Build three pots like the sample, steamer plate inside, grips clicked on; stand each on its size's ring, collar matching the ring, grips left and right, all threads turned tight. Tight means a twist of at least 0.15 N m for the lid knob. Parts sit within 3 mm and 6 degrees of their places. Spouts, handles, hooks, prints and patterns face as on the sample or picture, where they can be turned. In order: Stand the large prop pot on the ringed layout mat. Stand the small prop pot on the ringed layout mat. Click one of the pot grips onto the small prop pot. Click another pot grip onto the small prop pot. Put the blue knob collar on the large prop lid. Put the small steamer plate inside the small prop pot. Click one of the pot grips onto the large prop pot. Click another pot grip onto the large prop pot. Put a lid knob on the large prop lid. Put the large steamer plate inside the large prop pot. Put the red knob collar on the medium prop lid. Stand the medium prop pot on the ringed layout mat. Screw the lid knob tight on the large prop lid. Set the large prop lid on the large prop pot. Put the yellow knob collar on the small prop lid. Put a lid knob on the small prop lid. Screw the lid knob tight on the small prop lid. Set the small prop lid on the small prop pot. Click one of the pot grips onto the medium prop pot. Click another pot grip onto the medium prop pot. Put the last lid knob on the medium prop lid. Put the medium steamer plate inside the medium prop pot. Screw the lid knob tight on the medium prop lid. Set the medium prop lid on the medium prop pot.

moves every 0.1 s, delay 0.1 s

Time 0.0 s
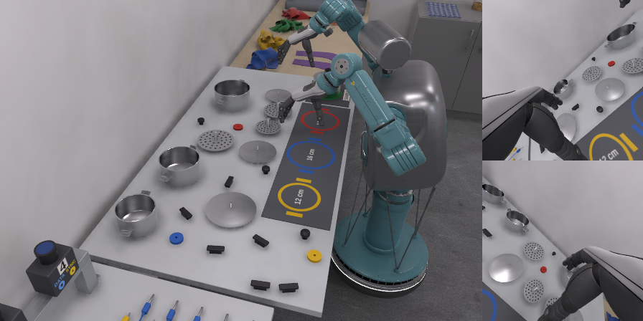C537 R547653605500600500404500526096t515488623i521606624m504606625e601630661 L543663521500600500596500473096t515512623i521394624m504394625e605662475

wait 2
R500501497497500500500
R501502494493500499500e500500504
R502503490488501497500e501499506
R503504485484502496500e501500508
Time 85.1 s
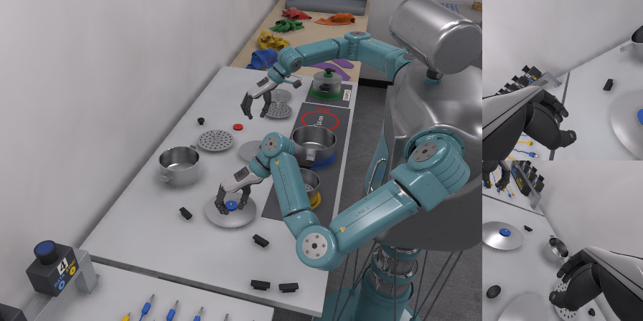C537 R508685564492600497404492472028t515525624i521568625m504568625e600640610 L492698460492600497594508534028t515475624i521431625m504431625e542678407

R500500501500500501500 B500482577
B500482573
B499483569
B499485562
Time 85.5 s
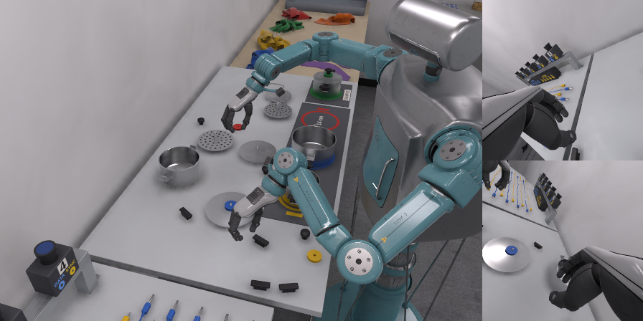C537 R493685543493600495413491451028t515525624i521568625m504568625e572640609 L501698437493600496583508555028t515475624i521431625m504431625e562678398

B500487554
B500489545
B500492535
B500495523
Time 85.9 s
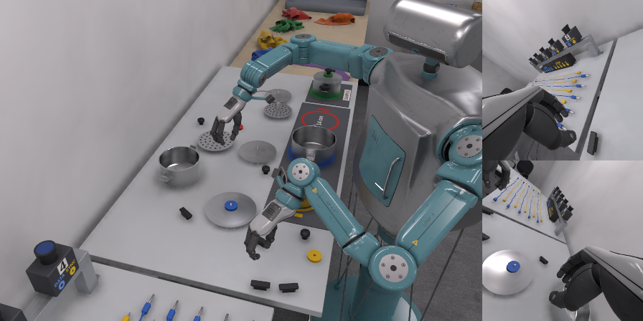C537 R485685527493600494422491438028t515525624i521568625m504568625e552640604 L510698424494600495574508567028t515475624i521431625m504431625e578678394

B500497512
hold
R500500500
hold
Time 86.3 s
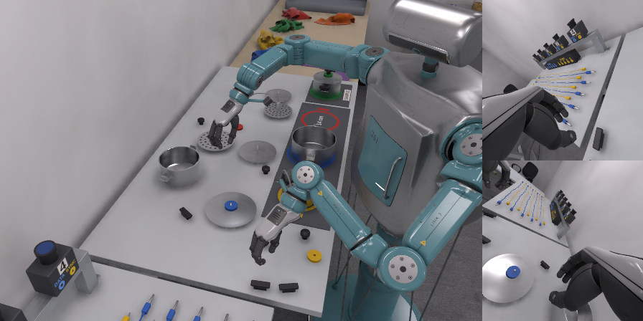C537 R484685524494600494424491435028t515525624i521568625m504568625e546640602 L512698421494600494572508569028t515475624i521431625m504431625e582678393

hold
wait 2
R497503497 L500503500500498500500
R493508493 L500506500499495501500
R485515486499500501500 L500511500499490501500
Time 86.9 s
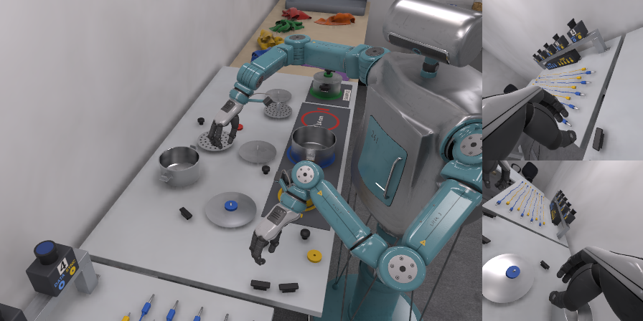C537 R484686523493600494424491435028t515525624i521568625m504568625e546640602 L512698421494600494571508570028t515475624i521431625m504431625e582678393

R479521480 L500515500499487501500e496504509
R473527475499500502500 L499517501499486501500e489488499
R470530472499500502500 L499517500498485501500e482471490
R469532470498500503500 L500517498498485501500e480467492
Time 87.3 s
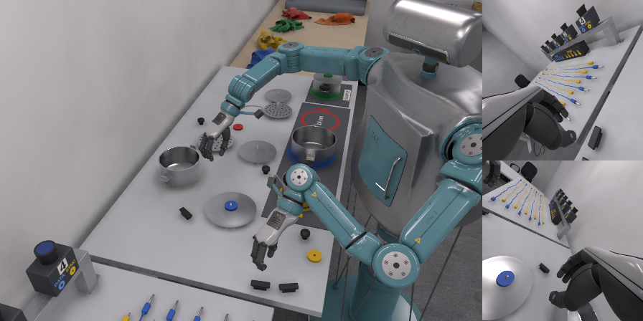C537 R475694515492599493424489435028t515525624i521568625m504568625e540645593 L512704422494599492558510581028t515475624i521431625m504431625e579678396

R469532469 L500518499498485501500e481473499
R468532470499500503500 L500517499498485501500e483480505
R468532470499500503500 L499517499498485501500e484486510
R471529473 L499517500499485501500e486490513
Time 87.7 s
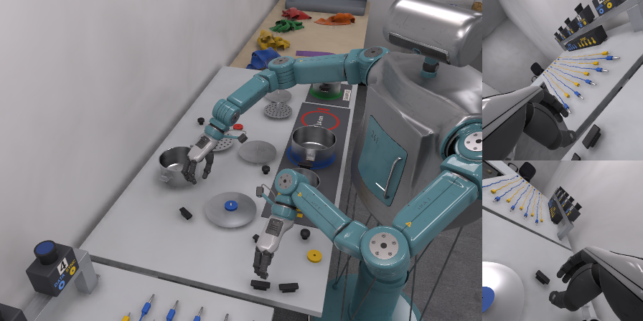C537 R462707503490599491425486436028t515525624i521568625m504568625e532652576 L512712421495599486539515591028t515475624i521431625m504431625e572666395

R476524477498501502500 L500516500499486501500e488494515
R483517484 L500511500499489500500e492497513
R489511490 L500508500499492500500e495500509
R494504495
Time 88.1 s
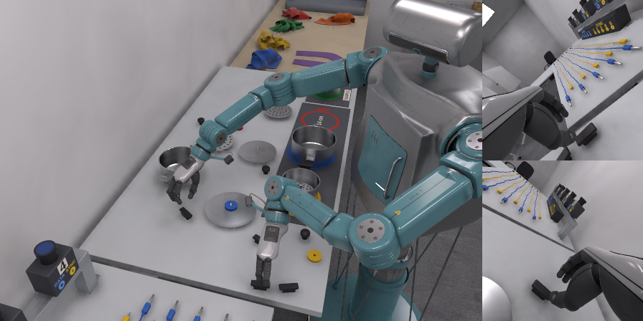C537 R452718493488599489425484436028t515525624i521568625m504568625e529658559 L512718420497599483520517597028t515475624i521431625m504431625e567664400

R497501498500500501500
R499499500
hold
R501501500 L500501501
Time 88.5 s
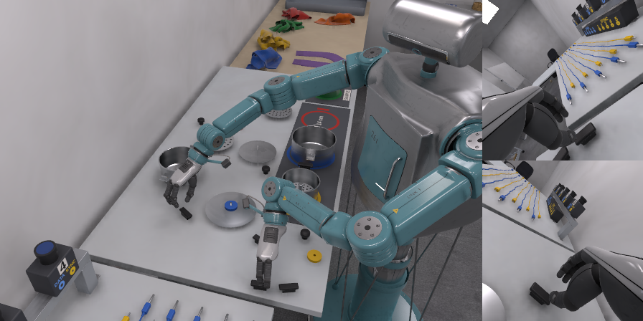C537 R450719491487598489425483436028t515525624i521568625m504568625e529658556 L512719420497598483516517597028t515475624i521431625m504431625e566664401

R503505499 L498505503
R505510498 L495510505
R505517498500499500500 L495516505
R504521498 L496521505
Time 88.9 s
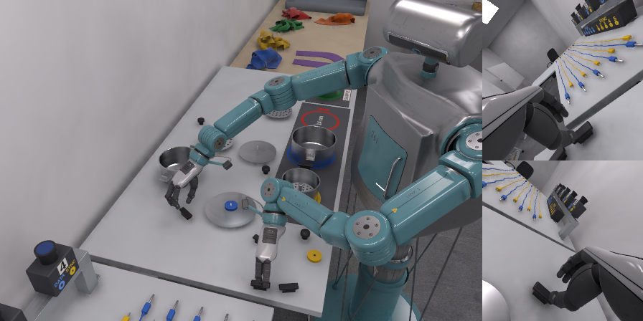C537 R451721491487598489425483436028t515525624i521568625m504568625e529659556 L511721421497598483517517597028t515475624i521431625m504431625e566665403

R502519499 L498520502
R501514500 L500514501
R501507500 L501508500
hold
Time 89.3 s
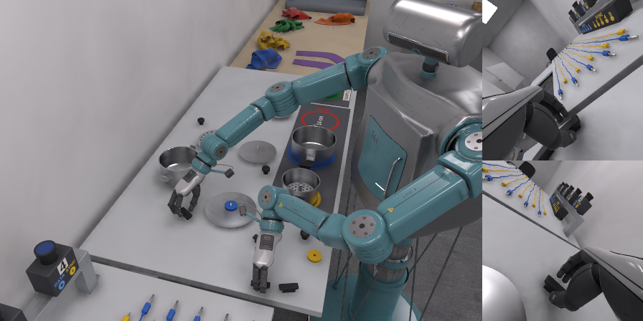C537 R453728491487598489426483436028t515525624i521568625m504568625e531663553 L510728423497598483517517597028t515475624i521431625m504431625e566668406

hold
hold
Rt500502500i500497500m500498500 Lt500497500i500502500m500502500
Rt500504500i500495500m500495500 Lt500495500i500504500m500504500
Rt500504500i500495500 Lt500495500i500504500
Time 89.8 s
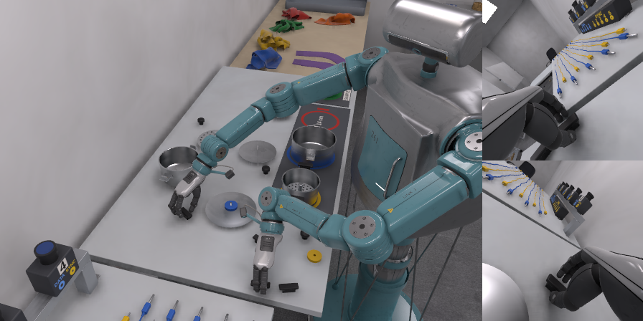C537 R453729491487598489426483436027t515526624i521567625m504568625e531663553 L510729423497598483517517597027t515474624i521432625m504432625e566668407

Rt500504500i500495500m500495500 Lt500495500i500504500m500504500
Rt500503500i500495500m500495500 Lt500496500i500504500m500504500
Rt500503500i500495500m500495500 Lt500496500i500504500m500504500
Rt500499500i500499500m500498500 Lt500500499i500501500m500499500
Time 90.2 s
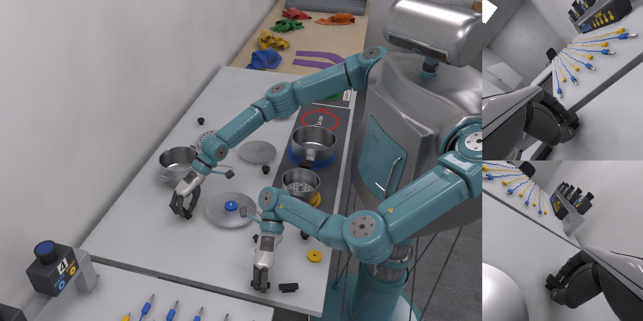C537 R453729491487598489426483436016t515530624i521561626m504562625e531663553 L510729423497598483517517597017t515468625i521437625m504437625e566668407

Rt501504499i500497499m500500499 Lt500495498i500502499m500500499
Rt501510498i500494498m500499499 Lt501490497i500505498m500502499
Rt501514496i500492497m500497498 Lt501487496i499508497m500504498
Lm500504499
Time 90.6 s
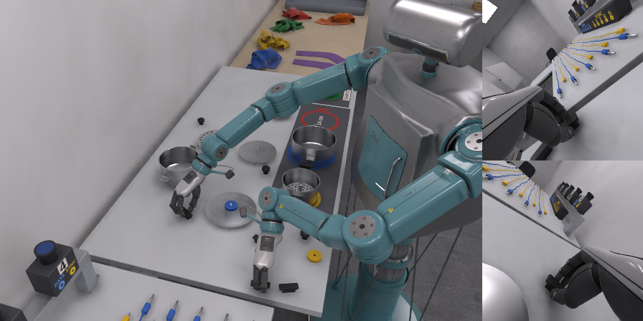C537 R453729491487598489426483436015t515530624i521560625m504561625e531663553 L510729423497598483517517597015t515467624i521438625m504437625e566668407

Rt501513496i499491497m500495498
Li500507498
Lt501489497
Rm501496499
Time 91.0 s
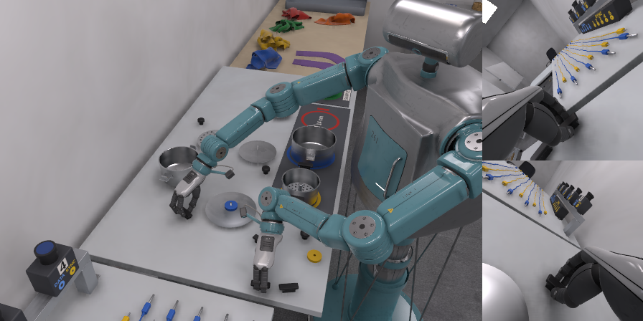C537 R453729491487598489426483436013t515531624i521559625m504560625e531663553 L510729423497598483517517597014t515466624i521438625m504437625e566668407

L500499500
R499495500 L500495500
R501490501 L500489500500502500500
R506484505500498500500 L501484500500512500500e501488483
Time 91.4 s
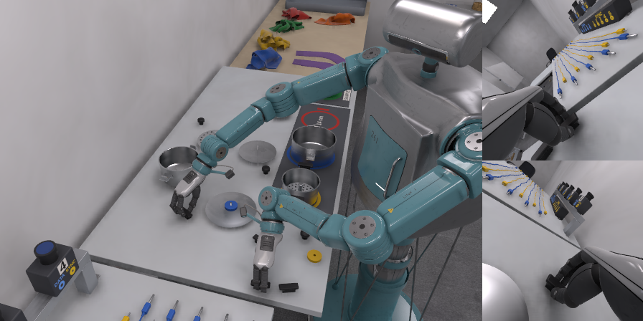C537 R453728491487598489426483435013t515531624i521559625m504560625e531663554 L510728423497598483517517597014t515467624i521438625m504437625e566668406

R514482510500495500500 L504481499500522500500
R525481518500493500500 L509481499500529500500
R534483524499491500500e509489552 L513482499500533499500
R539486529499489499500 L517486499500534499500
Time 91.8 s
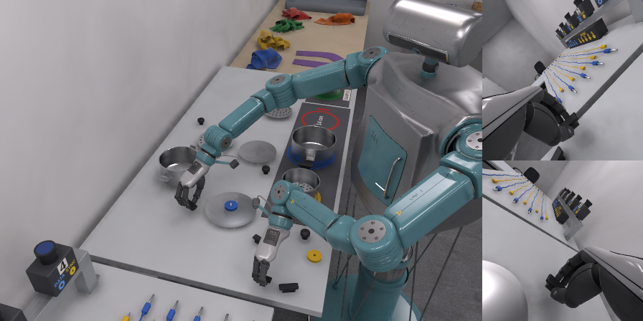C537 R458721495487598488430482431013t515531624i521559625m504560625e531660566 L511721423492598484542517589014t515467624i521438625m504437625e569663396

R541488530500489499500 L520490498500534500500e525481460
R542490530500489499500 L522494498500533500500
R543490530500489499500 L523495499500533500500
R542491530500489499500 L524498499500534500500
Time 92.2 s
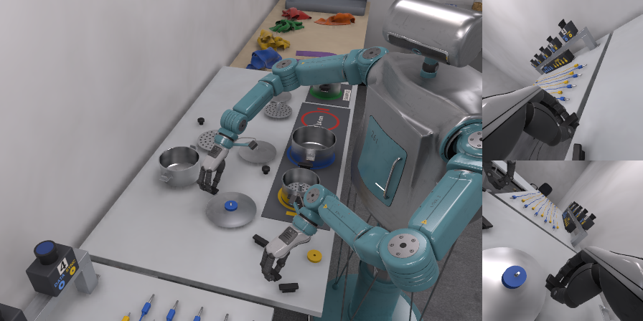C537 R475716507489598486441482421013t515531624i521559625m504560625e539655587 L519716422486598489580518558014t515466624i521438625m504437625e579655379

R541492529500489499500 L523500499501533500500e539483469
R537493526500490499500 L522502498501532499500e538483474
R531494522500492499500 L520502498500529499500e535485479
R522496516500494500500 L515502499500522500500e527490486
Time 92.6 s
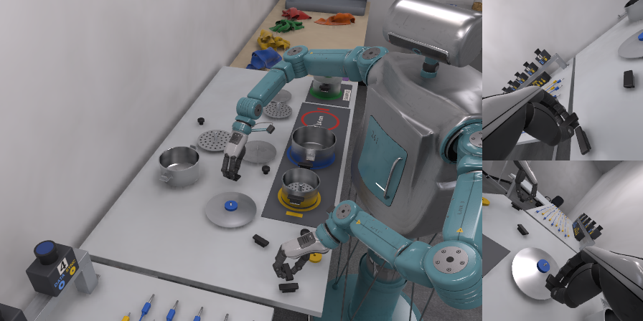C537 R492712519491598485453482413013t515531624i521559625m504560625e549650602 L529716422483598497598517514014t515466624i521438625m504437625e595649366

R513498510500496500500 L509502500501514500500e516492492
R506500504 L504502499501507500500e508496497
R501500501 Le503499499
R500500500500500499500
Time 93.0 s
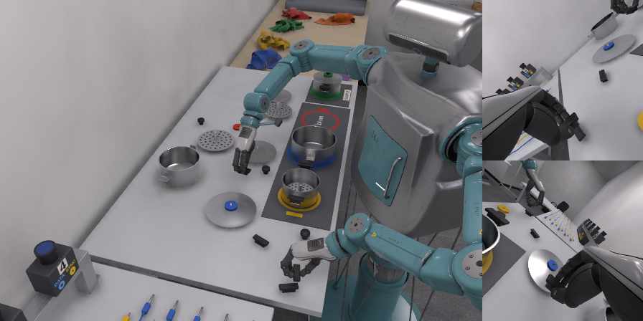C537 R499711524492598484459482411013t515531624i521559625m504560625e554648607 L534717422483598501598517491014t515466624i521438625m504437625e603645362

hold
hold
B500499499
B497494489
